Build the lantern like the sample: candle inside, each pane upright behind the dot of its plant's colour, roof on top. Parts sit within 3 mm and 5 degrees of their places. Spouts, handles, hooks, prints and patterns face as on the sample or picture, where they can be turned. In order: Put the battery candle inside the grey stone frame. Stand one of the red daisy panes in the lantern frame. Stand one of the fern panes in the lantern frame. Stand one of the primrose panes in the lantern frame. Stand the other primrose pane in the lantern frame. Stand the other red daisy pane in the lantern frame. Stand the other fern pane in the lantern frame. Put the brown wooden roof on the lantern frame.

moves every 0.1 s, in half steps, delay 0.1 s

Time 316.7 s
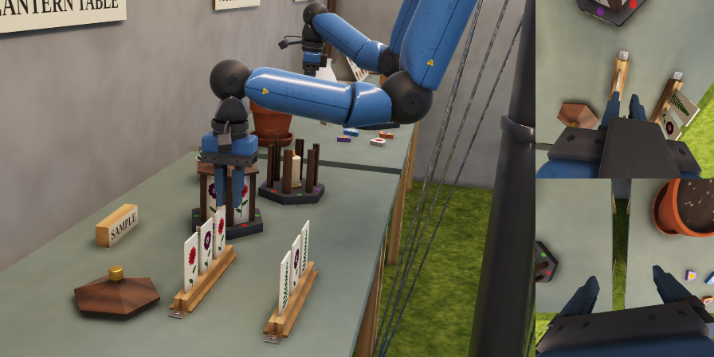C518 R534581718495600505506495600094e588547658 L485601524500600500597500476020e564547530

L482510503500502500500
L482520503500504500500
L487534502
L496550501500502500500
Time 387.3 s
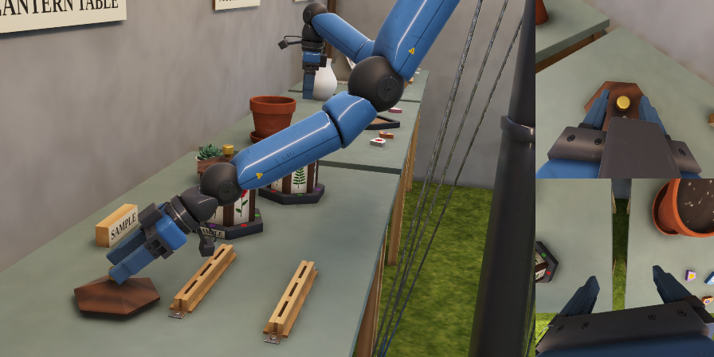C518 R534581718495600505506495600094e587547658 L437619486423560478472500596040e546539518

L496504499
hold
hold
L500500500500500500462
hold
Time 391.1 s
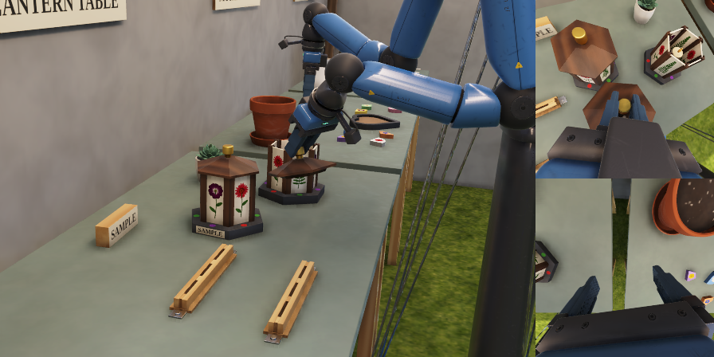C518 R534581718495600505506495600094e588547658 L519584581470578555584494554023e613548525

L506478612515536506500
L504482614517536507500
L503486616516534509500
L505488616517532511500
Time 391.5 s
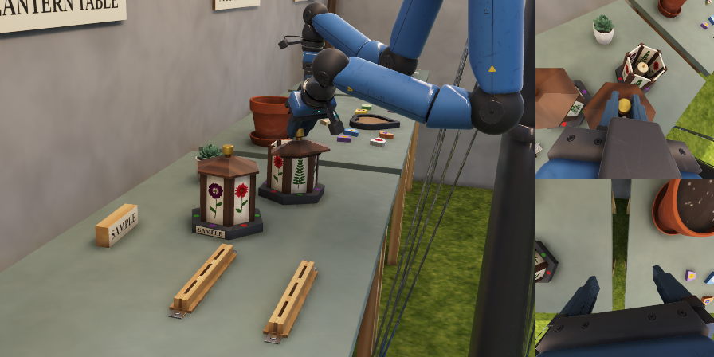C518 R534581718495600505506495600094e588547658 L520581603481571568594495532023e601550525

L506492614517530511500
L504496614516524509500
L503498611512518508500
L502500592507510504500
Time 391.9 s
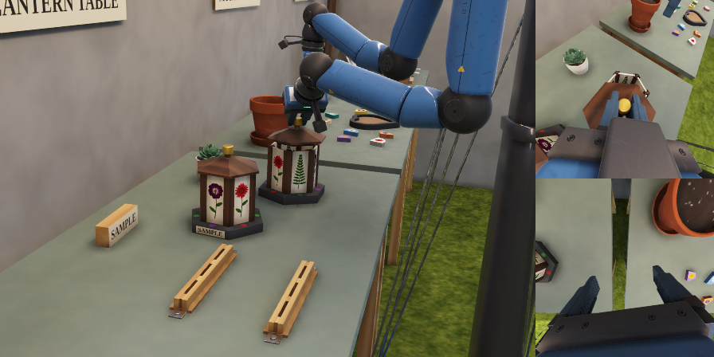C518 R534581718495600505506495600094e588547658 L521580630490561578599500513023e589551532

L500506571
L498512541502500501500
L500512515
L500508500502500501500
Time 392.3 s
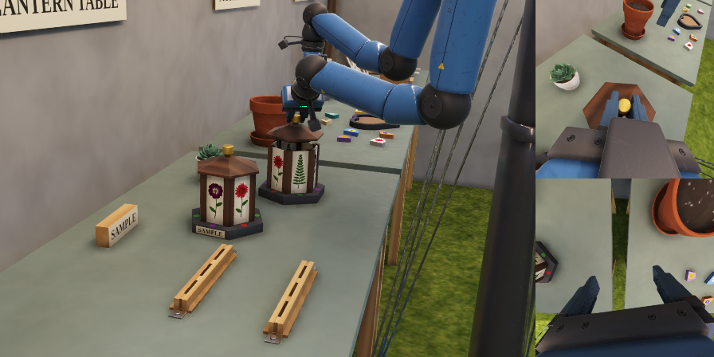C518 R534581718495600505506495600094e588547658 L521583637490561579599500513023e585551536

hold
hold
hold
hold
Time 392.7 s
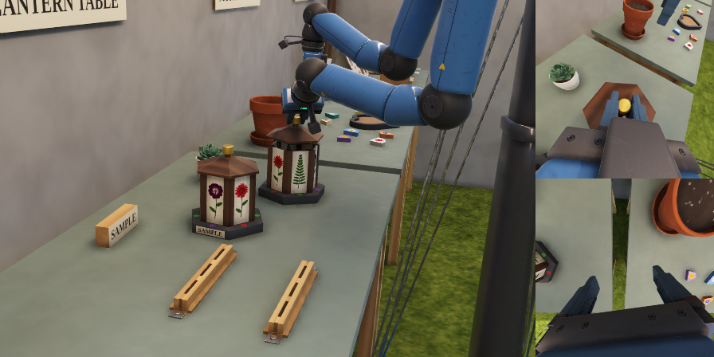C518 R534581718495600505506495600094e588547658 L521583637490560579599500512023e585551536

hold
L499504502
L499510502
L500512500
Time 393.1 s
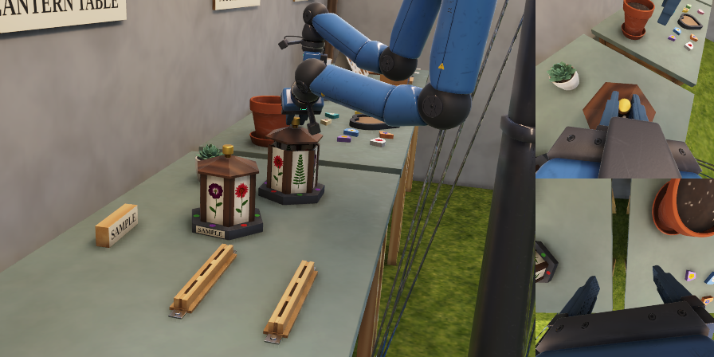C518 R534581718495600505506495600094e588547658 L520585637490560579599500513023e585551536

L500512500500502500500
L500512500
L500512500
L500510500
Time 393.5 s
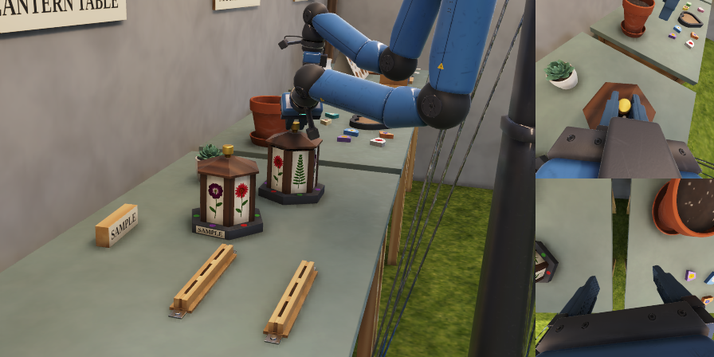C518 R534581718495600505506495600094e588547658 L520587637491560579599500512023e584551537

L500508500
L500508500
hold
hold
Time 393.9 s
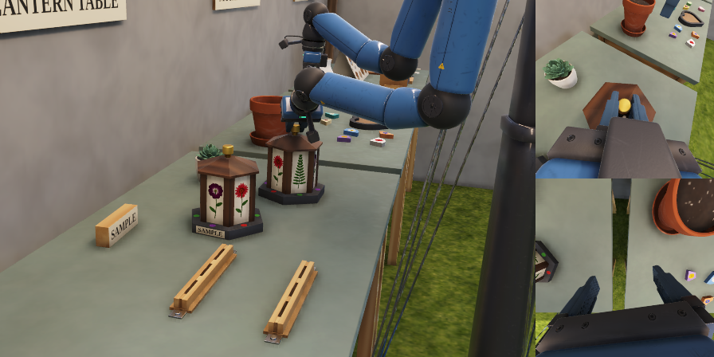C518 R534581718495600505506495600094e588547658 L520588637491560579599500512023e584551537

L500502500500500500527
hold
hold
hold
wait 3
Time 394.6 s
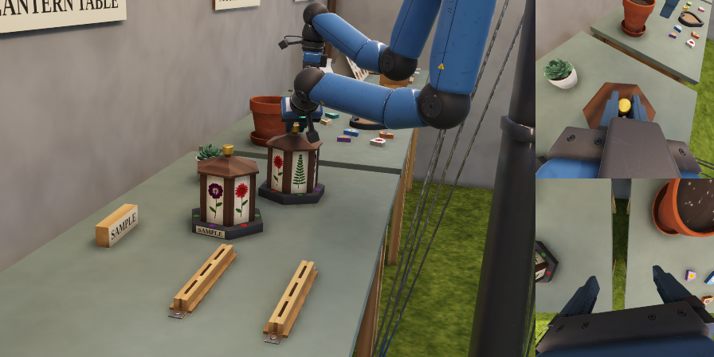C518 R534581718495600505506495600094e588547658 L520588637491560579599500512029e585551536

hold
hold
L500500500
hold
hold
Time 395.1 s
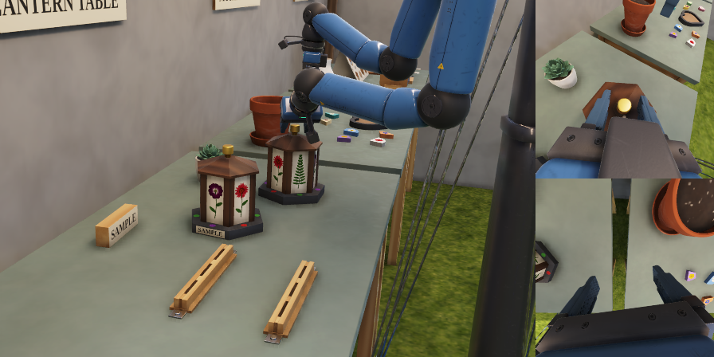C518 R534581718495600505506495600094e588547658 L520589637491560579599500512050e585551536

L500492494
L502484486
L504472472
L505460462500500500540
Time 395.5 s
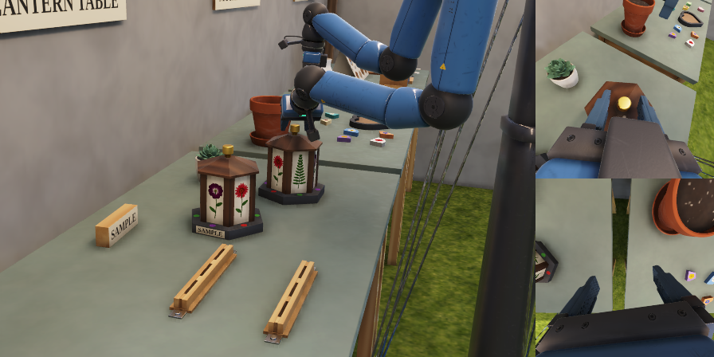C518 R534581718495600505506495600094e588547658 L521585634491560579599500512050e586551535

L505448456500500500540
L505440454500500500540
L505440456500500500540
L503450461
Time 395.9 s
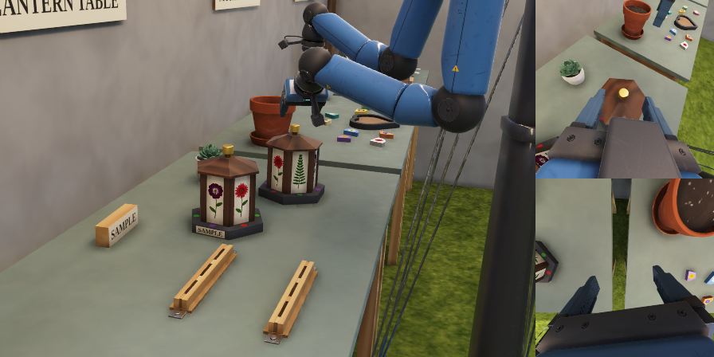C518 R534581718495600505506495600094e588547658 L522573624490560579599500512082e591551531

L502464473
L503478484
L502490494
hold
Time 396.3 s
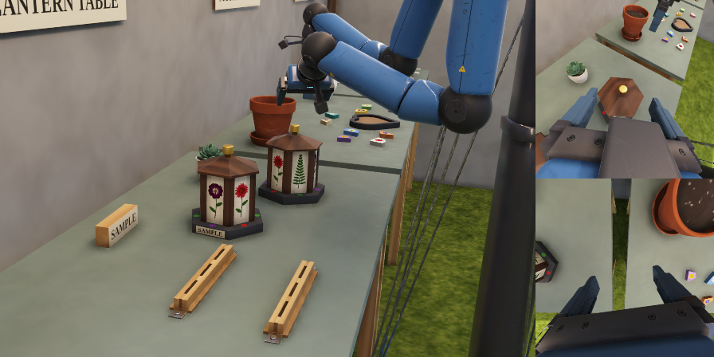C518 R534581718495600505506495600094e588547658 L522567620491560579599500512094e592551530

hold
hold
hold
hold
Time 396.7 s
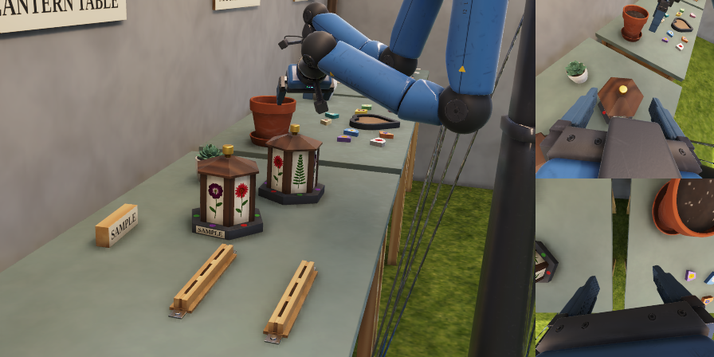C518 R534581718495600505506495600094e588547658 L522567620491560579599500512094e592551530

hold
hold
hold
hold
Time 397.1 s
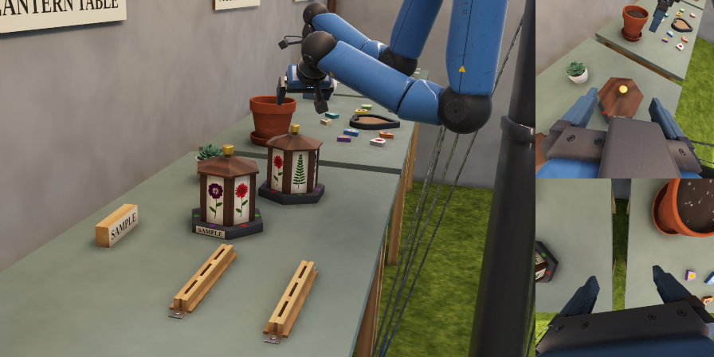C518 R534581718495600505506495600094e588547658 L522567620491560579599500512094e592551530

done
